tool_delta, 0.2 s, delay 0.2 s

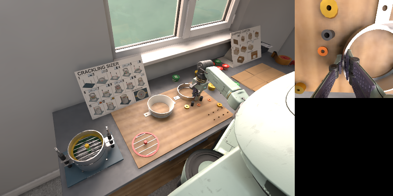R 334 704 751, 0 100 0, -52 0 85, 6. Base. Camera 736, 0 69 73, 100 0 0

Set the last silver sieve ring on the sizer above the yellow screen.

R508499466500500500494 B500500500
